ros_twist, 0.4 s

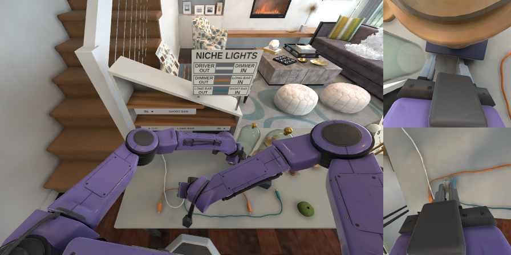R 332 65 73, 32 33 -89, 13 -94 -31, 12. L 515 -196 31, 6 -56 -83, -93 28 -26, 50. Base. Camera 129 11 675, 68 9 -73, 14 -99 0

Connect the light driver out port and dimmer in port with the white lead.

right_twist: {linear: {x: 0.000, y: 0.000, z: 0.000}, angular: {x: 0.00, y: 0.00, z: 0.00}}
right_gripper: {position: 0.000}
left_twist: {linear: {x: 0.003, y: 0.004, z: 0.008}, angular: {x: 0.00, y: 0.00, z: -0.01}}
left_gripper: {position: 0.050}
cmd_vel: {linear: {x: 0.000, y: 0.000}, angular: {z: 0.000}}
